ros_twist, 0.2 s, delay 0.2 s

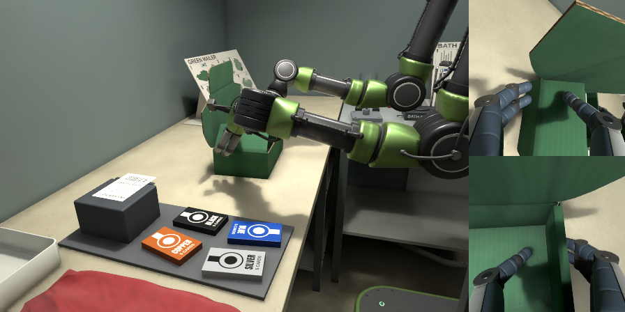R 602 -126 26, 45 -12 -89, 4 -99 16, 46, tips 0 -32 146, 12 31 147, -12 31 147. L 608 100 107, 57 -42 -71, 4 -85 53, 48, tips 0 34 146, 12 -32 147, -12 -31 147. Base. Camera 294 880 393, 32 -87 -37, -94 -33 -4

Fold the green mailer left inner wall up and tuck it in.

right_twist: {linear: {x: 0.000, y: 0.000, z: 0.000}, angular: {x: 0.00, y: 0.00, z: 0.00}}
right_gripper: {position: 0.061}
right_thumb: {thumb_x: 0.000, thumb_y: 0.000, thumb_z: 0.000}
right_index: {index_x: 0.000, index_y: 0.000, index_z: 0.000}
right_middle: {middle_x: 0.000, middle_y: 0.000, middle_z: 0.000}
left_twist: {linear: {x: 0.008, y: -0.008, z: -0.031}, angular: {x: 0.22, y: 0.01, z: -0.02}}
left_gripper: {position: 0.048}
left_thumb: {thumb_x: 0.000, thumb_y: 0.000, thumb_z: 0.000}
left_index: {index_x: 0.000, index_y: 0.000, index_z: 0.000}
left_middle: {middle_x: 0.000, middle_y: 0.000, middle_z: 0.000}
cmd_vel: {linear: {x: 0.000, y: 0.000}, angular: {z: 0.00}}
